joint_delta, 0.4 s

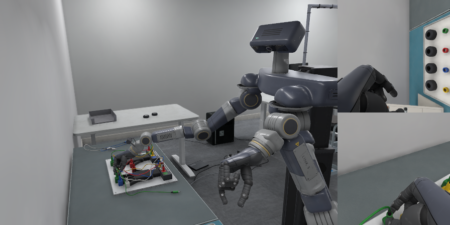R joints 10 57 -30 27 29 -33 42, 777 -188 825, 27 47 -84, 87 -50 0, 0, tips 13 36 124, 16 56 126, 6 45 64, -10 42 58, -21 41 52. L joints 96 43 -39 137 51 -104 -41, 320 445 1073, 20 61 -77, -95 31 0, 12, tips 15 -28 125, 15 -67 126, 6 -44 74, -10 -40 66, -22 -39 59. Torso joints 580. Base. Camera 462 993 1451, 2 -97 -25, -100 -1 -4

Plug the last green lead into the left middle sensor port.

R499501501495504505496514t502491500i499511498m500499511r499498509l501499506 L499500499500499500500501t500500500i500500500m500500500r500500500l500500500
